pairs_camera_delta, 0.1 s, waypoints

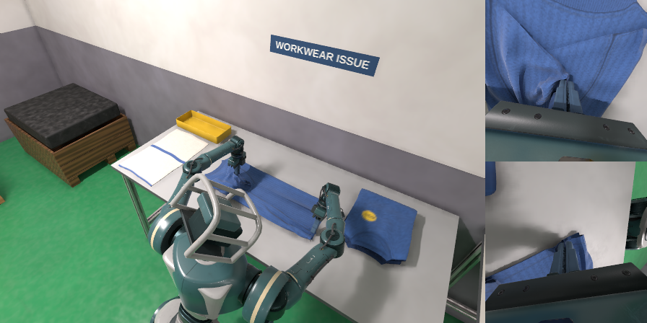R 334 322 1305, -32 91 25, -49 7 -87, 3. L -31 58 1590, -1 76 65, 58 -53 62, 2. Base. Camera 1923, 0 -75 -66

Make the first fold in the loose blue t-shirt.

R: position x=+0 y=-1 z=-1 rotation rx=+0.6 ry=+0.4 rz=-0.5 grip=+23 | L: position x=+0 y=+0 z=+0 grip=+24 | base forward=+0 left=+0 turn_left=+0.0
